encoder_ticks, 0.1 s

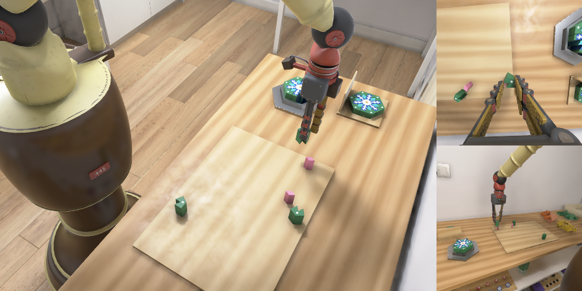R joints -39 33 26 74 -1 46 27, 555 421 122, 1 0 -100, -21 98 -1, 26. Torso joints 254. Camera 855 -209 773, -47 48 -74, 71 70 1
1605,2419,2343,2894,2040,2576,2360,26,254

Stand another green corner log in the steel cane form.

1541,2442,2330,2866,2047,2597,2579,0,254
